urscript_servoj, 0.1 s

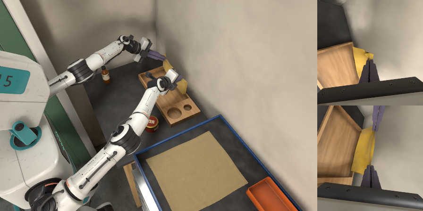R joints 105 -7 -122 40 -87 27 -35, 790 78 167, 78 33 -52, 57 -6 82, 2. L joints 110 -11 128 51 108 50 22, 809 264 167, 78 -27 -56, 57 -6 82, 2. Torso joints 287. Camera 236 -576 1014, 33 52 -79, 83 -55 -1
servoj([1.8278, -0.1224, -2.1342, 0.7002, -1.5141, 0.4794, -0.6114]) # right
rq_move(251) # right
servoj([1.9124, -0.1889, 2.2276, 0.8971, 1.8868, 0.8704, 0.3805]) # left
rq_move(251) # left
set_torso([0.287])

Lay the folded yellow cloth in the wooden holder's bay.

servoj([1.8266, -0.1204, -2.1484, 0.7139, -1.5299, 0.4679, -0.5836]) # right
rq_move(254) # right
servoj([1.9104, -0.1974, 2.2353, 0.9190, 1.9038, 0.8647, 0.3552]) # left
rq_move(255) # left
